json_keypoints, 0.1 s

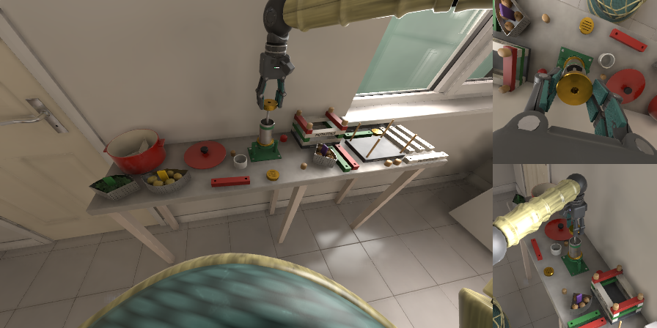R 716 58 254, 0 1 -100, -40 92 1, 56. Camera 129 17 519, 69 15 -71, 21 -98 0
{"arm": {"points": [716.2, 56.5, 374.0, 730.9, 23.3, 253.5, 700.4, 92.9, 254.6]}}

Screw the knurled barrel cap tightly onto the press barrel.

{"arm": {"points": [716.2, 57.3, 360.5, 732.9, 28.3, 240.3, 698.7, 87.5, 240.7]}}
